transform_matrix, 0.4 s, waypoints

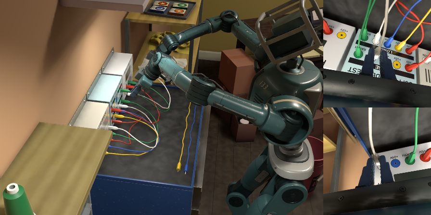R 635 -296 101, 57 -3 -82, 3 100 -1, 13. L 636 -37 145, 57 -4 -82, -3 100 -7, 13. Base. Camera 319 1377 1082, 11 -81 -57, -99 -15 3
right matrix: -0.819 0.028 0.573 0.635 0.016 1.000 -0.025 -0.296 -0.574 -0.012 -0.819 0.101; gripper: 0.013
left matrix: -0.818 -0.034 0.574 0.636 -0.067 0.997 -0.036 -0.037 -0.571 -0.068 -0.818 0.145; gripper: 0.013
base: 0.000 0.000 0.000

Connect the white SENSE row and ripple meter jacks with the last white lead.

right matrix: -0.819 0.002 0.574 0.643 -0.006 1.000 -0.011 -0.296 -0.574 -0.012 -0.819 0.092; gripper: 0.000
left matrix: -0.820 0.005 0.573 0.649 -0.036 0.998 -0.060 -0.043 -0.572 -0.070 -0.817 0.134; gripper: 0.000
